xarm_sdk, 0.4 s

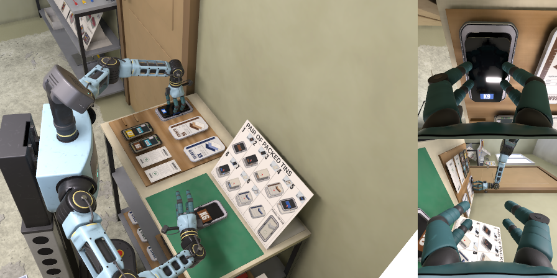R 413 -108 173, 0 100 0, -1 0 100, 57, tips 19 -37 131, 19 37 131, -19 37 131, -19 -37 131. L 475 541 39, 0 -1 -100, 34 -94 1, 49, tips 19 32 131, 19 -33 131, -19 -33 131, -19 32 131. Base. Camera 247 -1001 1474, 18 66 -73, 98 -18 7
right.set_servo_cartesian([413.3, -107.9, 172.8, 90.2, 0.3, 180.0])
right.set_gripper_position(435)
right.move_thumb(18.6, -36.8, 131.0)
right.move_index(18.6, 36.6, 130.9)
right.move_middle(-18.6, 36.8, 130.9)
right.move_ring(-18.6, -36.7, 130.8)
left.set_servo_cartesian([474.6, 541.4, 39.2, 179.7, 0.0, 19.8])
left.set_gripper_position(374)
left.move_thumb(18.6, 32.2, 130.9)
left.move_index(18.6, -33.1, 131.4)
left.move_middle(-18.6, -33.2, 131.1)
left.move_ring(-18.6, 32.2, 130.9)
base.move(0.0, 0.0, 0.0)

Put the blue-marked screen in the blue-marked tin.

right.set_servo_cartesian([413.5, -107.9, 172.7, 90.1, 0.3, 180.0])
right.set_gripper_position(438)
right.move_thumb(18.6, -37.0, 131.0)
right.move_index(18.6, 37.5, 131.1)
right.move_middle(-18.6, 36.7, 131.0)
right.move_ring(-18.6, -36.6, 130.9)
left.set_servo_cartesian([478.4, 541.0, 29.2, 179.7, 0.0, 19.8])
left.set_gripper_position(262)
left.move_thumb(18.6, 16.5, 127.2)
left.move_index(18.6, -9.1, 125.4)
left.move_middle(-18.6, -9.2, 125.1)
left.move_ring(-18.6, 9.5, 125.0)
